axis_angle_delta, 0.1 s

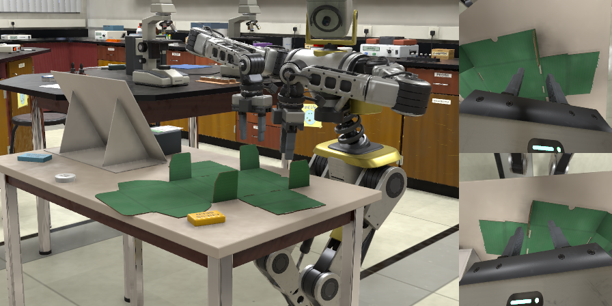R 326 -7 104, -1 2 -100, -35 94 2, 50. L 373 210 104, -1 -11 -99, 41 91 -10, 45. Base. Camera 1382 1453 454, -54 -81 -22, -83 55 1

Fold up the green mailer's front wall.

right position: 0.0 1.4 0.0; rotation: 0.07 -0.11 0.99 9.1
left position: 1.5 -1.1 -0.4; rotation: -0.23 -0.17 -0.96 9.4
base: 0.0 0.0 0.0
